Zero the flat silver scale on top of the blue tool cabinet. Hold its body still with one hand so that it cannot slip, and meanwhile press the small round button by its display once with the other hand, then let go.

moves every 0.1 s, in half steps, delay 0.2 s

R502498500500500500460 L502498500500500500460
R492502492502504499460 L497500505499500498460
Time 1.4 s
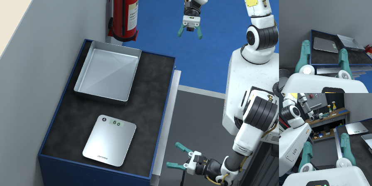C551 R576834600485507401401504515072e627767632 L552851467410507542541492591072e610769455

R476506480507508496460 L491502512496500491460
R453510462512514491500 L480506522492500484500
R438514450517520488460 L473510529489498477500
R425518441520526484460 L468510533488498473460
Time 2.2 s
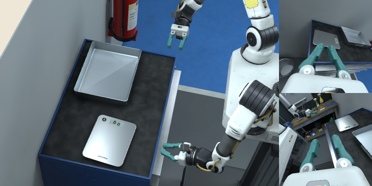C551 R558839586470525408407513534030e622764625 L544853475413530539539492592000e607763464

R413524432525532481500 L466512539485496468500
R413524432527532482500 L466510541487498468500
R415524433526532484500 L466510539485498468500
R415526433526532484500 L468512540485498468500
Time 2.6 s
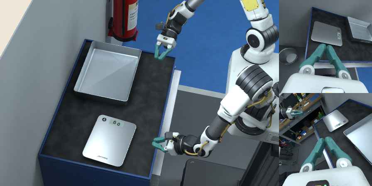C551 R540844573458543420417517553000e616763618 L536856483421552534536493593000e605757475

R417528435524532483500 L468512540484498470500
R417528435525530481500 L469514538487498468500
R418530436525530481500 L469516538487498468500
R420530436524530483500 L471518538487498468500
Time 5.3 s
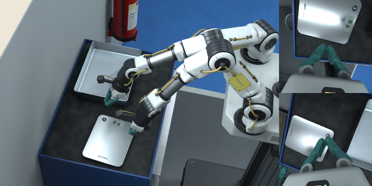C551 R491869536454587485468500595000e589798557 L518872503472595509529500596000e585764508

R504550501e498556501 L502550500e496552501
R503558503e496560501 L502556500e492556500
R503554503e496556501 L501554502e492552498
R503546503e498552501 L502546500e496548499
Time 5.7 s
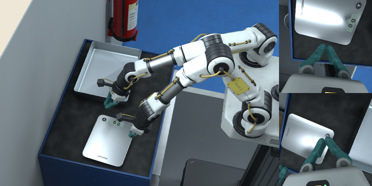C551 R492876536454587485468500595000e589805556 L518878503472595509529500596000e585770508

R504538501e498548501 L504538501e501546502
R504524501e500540502 L504524501e507536504
Le503520503
hold
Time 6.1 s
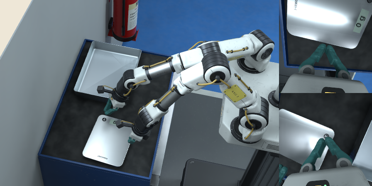C551 R491886536454587485468500595000e589814556 L518888503472595509529500596000e584780508

hold
hold
hold
L501500502
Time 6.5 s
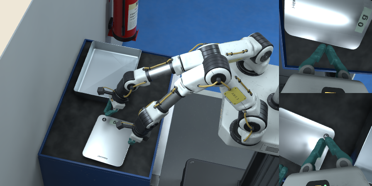C551 R492887536454587485468500595000e589816556 L518889503471595509529500596000e585782508

L501512502
L501526502
L500532500
L500528502
L500520502
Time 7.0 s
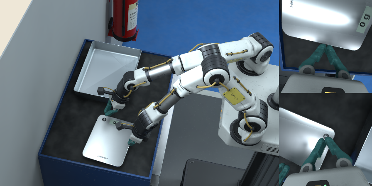C551 R492887536454587485468500595000e589816556 L517892503472595509529500596000e583783508

L501510502
L501508502
L501506502
hold
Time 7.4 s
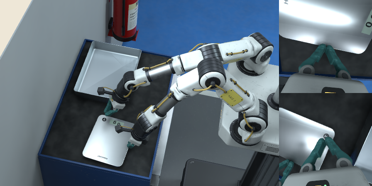C551 R492887536454587485468500595000e589816556 L517896503471595509529500596000e581785507

hold
hold
R491510496
R481520493
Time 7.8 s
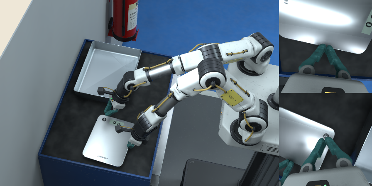C551 R492887536454587485468500595000e589816556 L517896503471595509529500596000e581785507

R481528493
R486528497
R494524499 L501504502
R498520500
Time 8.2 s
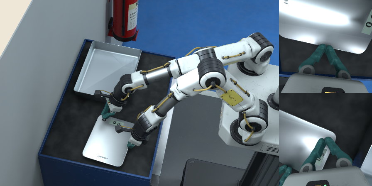C551 R489891534454588485468500595000e587823558 L517896503471595509529500596000e581785507

R502514500
R501512502
hold
R501502502
